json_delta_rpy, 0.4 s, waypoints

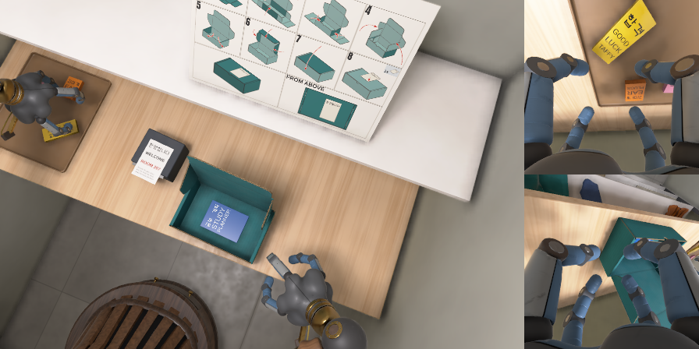R 531 -394 141, 27 49 -83, 40 73 56, 55, tips 0 -37 179, 38 0 178, 0 38 178, -37 0 179. L 737 364 94, 24 -3 -97, -62 76 -17, 97, tips 0 58 179, 58 0 179, 0 -58 179, -58 0 179. Base. Camera 534 -343 1134, 21 8 -97, 35 -94 0

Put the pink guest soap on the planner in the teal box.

{"right": {"position": {"x": 0.0, "y": 0.3, "z": 0.1}, "grip": 0.29, "index": {"index_x": 0.2, "index_y": 0.3, "index_z": 0.0}, "middle": {"middle_x": 0.0, "middle_y": -0.1, "middle_z": 0.0}, "ring": {"ring_x": -0.4, "ring_y": -0.2, "ring_z": 0.0}}, "left": {"position": {"x": 82.4, "y": 138.0, "z": -17.2}, "rotation": {"roll": 0.2, "pitch": -3.9, "yaw": 0.0}, "grip": 0.50, "thumb": {"thumb_x": 0.0, "thumb_y": 0.5, "thumb_z": 0.1}, "index": {"index_x": 0.5, "index_y": 0.0, "index_z": -0.1}, "middle": {"middle_x": 0.0, "middle_y": -0.8, "middle_z": 0.1}, "ring": {"ring_x": -0.7, "ring_y": 0.0, "ring_z": -0.5}}, "base": {"forward": 0.2, "left": 0.2, "turn_left": 0.0}}
